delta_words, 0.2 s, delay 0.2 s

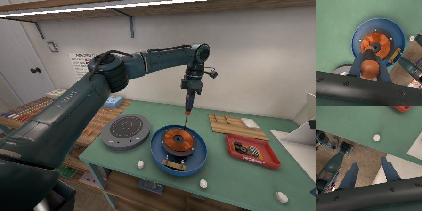R 410 305 116, 0 100 -1, 95 0 32, 54. L 138 241 416, -1 100 0, -6 0 -100, 29. Base. Camera 480, 0 51 86, 100 0 0

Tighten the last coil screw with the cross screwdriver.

R right 0 L right 7 up 3 near 33 ccw 52 close 29 B500500500
